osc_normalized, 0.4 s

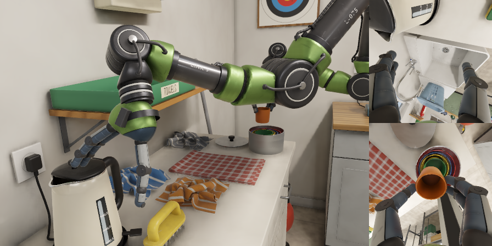R 446 -196 189, 2 1 -100, -58 -81 -2, 54, tips 0 -36 145, 12 35 146, -12 36 147. L 532 686 250, 33 34 -88, -94 6 -33, 126, tips 0 75 145, 12 -74 147, -12 -74 147. Base. Camera 176 1068 482, 44 -86 -26, -89 -44 -5

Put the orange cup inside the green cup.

[-0.017, -0.039, -0.130, -0.004, 0.026, 0.005, 0.37, 0.000, 0.000, 0.000, 0.000, 0.000, 0.000, 0.000, 0.000, 0.000, 0.000, 0.000, 0.000, 0.000, 0.000, 0.000, -1.00, 0.000, 0.000, 0.000, 0.000, 0.000, 0.000, 0.000, 0.000, 0.000, 0.000, 0.000, 0.000]
